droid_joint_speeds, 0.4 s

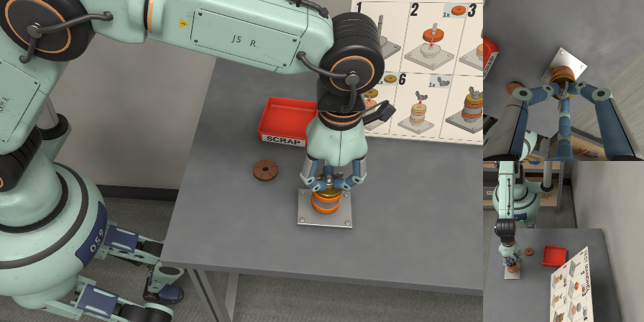R joints -2 26 71 0 72 87, 561 17 100, 0 0 -100, 8 -100 0, 15, tips 0 -16 146, 13 6 145, -13 10 145. Torso joints 155. Base. Camera 511 -375 624, -16 62 -77, 99 14 -9

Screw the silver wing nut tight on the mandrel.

[0.00, -0.01, 0.00, 0.00, 0.01, 0.00, 0.84, -0.003, -0.052, 0.021, 0.062, 0.016, 0.031, -0.032, 0.056, 0.026, 0.000, 0.000, 0.000, 0.000]
